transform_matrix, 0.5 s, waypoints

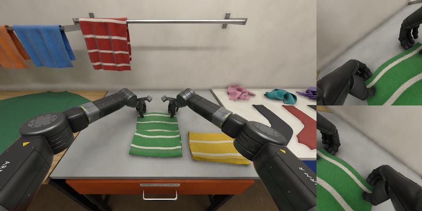R 714 -81 186, -2 13 -99, 99 11 0, 28, tips 16 24 125, 21 68 125, 4 67 125, -12 68 121, -28 67 109. L 716 98 186, -2 -13 -99, -99 12 0, 30, tips 15 -23 124, 21 -69 125, 4 -69 125, -12 -67 122, -27 -71 109. Base. Head 0 30. Camera 147 0 680, 80 0 -60, 0 -100 0
right matrix: -0.113 0.993 -0.019 0.714 0.985 0.115 0.131 -0.081 0.132 -0.004 -0.991 0.186; gripper: 0.028; thumb: 0.016 0.024 0.125; index: 0.021 0.068 0.125; middle: 0.004 0.067 0.125; ring: -0.012 0.068 0.121; little: -0.028 0.067 0.109
left matrix: -0.118 -0.993 -0.017 0.716 -0.985 0.119 -0.128 0.098 0.129 0.001 -0.992 0.186; gripper: 0.030; thumb: 0.015 -0.023 0.124; index: 0.021 -0.069 0.125; middle: 0.004 -0.069 0.125; ring: -0.012 -0.067 0.122; little: -0.027 -0.071 0.109
base: 0.000 0.000 0.000
head: 0.001 0.520

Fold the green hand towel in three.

right matrix: -0.114 0.993 -0.016 0.708 0.985 0.115 0.130 -0.082 0.131 -0.001 -0.991 0.184; gripper: 0.011; thumb: 0.015 0.033 0.125; index: 0.021 0.059 0.125; middle: 0.004 0.057 0.125; ring: -0.012 0.060 0.121; little: -0.028 0.057 0.109
left matrix: -0.118 -0.993 -0.016 0.710 -0.985 0.119 -0.127 0.099 0.128 0.000 -0.992 0.182; gripper: 0.016; thumb: 0.015 -0.031 0.124; index: 0.021 -0.061 0.125; middle: 0.004 -0.061 0.125; ring: -0.012 -0.056 0.122; little: -0.028 -0.060 0.109
